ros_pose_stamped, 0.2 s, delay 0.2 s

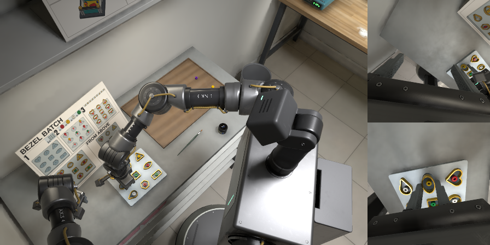R 532 -12 37, 0 0 -100, 89 -46 0, 29. L 603 193 190, 0 0 -100, 0 -100 0, 110. Base. Camera 223 358 1267, 11 -51 -86, -96 -27 4
right_pose: {position: {x: 0.5320, y: -0.0124, z: 0.0373}, orientation: {x: -0.855, y: -0.518, z: 0.000, w: 0.000}}
right_gripper: {position: 0.0287}
left_pose: {position: {x: 0.6027, y: 0.1931, z: 0.1902}, orientation: {x: 1.000, y: 0.000, z: -0.001, w: 0.000}}
left_gripper: {position: 0.1100}
base: {forward: 0.0000, left: 0.0000, turn_left: 0.000}

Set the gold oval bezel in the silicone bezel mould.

right_pose: {position: {x: 0.5321, y: -0.0125, z: 0.0279}, orientation: {x: -0.855, y: -0.518, z: -0.001, w: 0.001}}
right_gripper: {position: 0.0229}
left_pose: {position: {x: 0.6026, y: 0.1929, z: 0.1904}, orientation: {x: 1.000, y: 0.000, z: 0.000, w: 0.000}}
